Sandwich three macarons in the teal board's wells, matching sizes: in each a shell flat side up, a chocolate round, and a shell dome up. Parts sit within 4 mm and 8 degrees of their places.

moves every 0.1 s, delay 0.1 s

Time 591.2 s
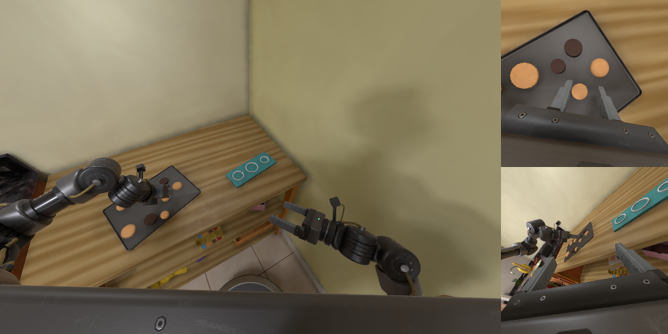C551 R526622307415517551550557565110e599639220 L415652341498587549600500505044e363592277

L501500500500500500500
L501500500
hold
L499503499
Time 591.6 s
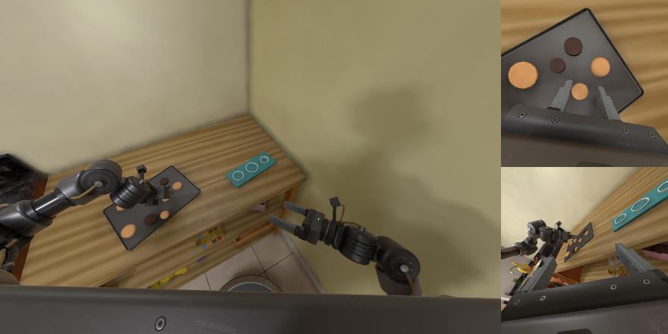C551 R526622307415517551550557565110e598639220 L415652341498587549600500505044e363592277

L497508498e495495495
L496511497e494494494
L497510498
L498507498
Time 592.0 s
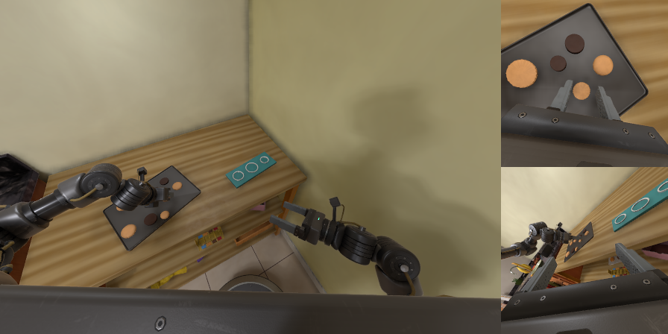C551 R526622307415517551550557565110e598639220 L414655341498587549600500505044e362591276

hold
L500500500
hold
L501500500500500500491
hold
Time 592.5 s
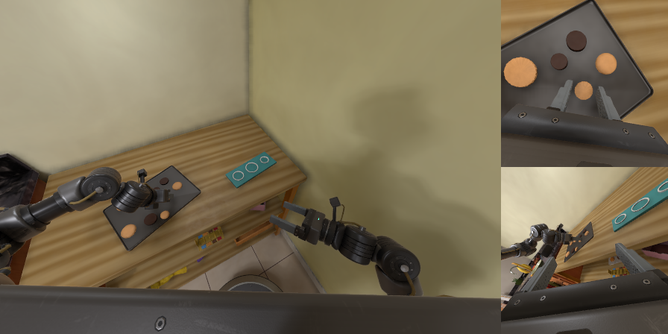C551 R526622307415517551550557565110e598639220 L414657340498587549600500505044e361591274

hold
hold
L500500500
hold
hold
L500500500500500500497
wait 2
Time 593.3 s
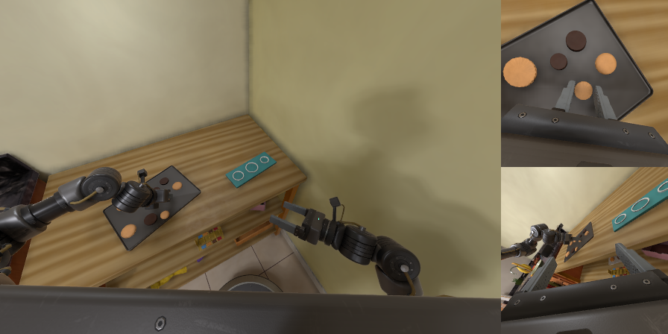C551 R526622307415517551550557565110e598639220 L414657340498587550600500505035e361591274

hold
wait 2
L500492500
L502483501
L512474506500501500500e506486525
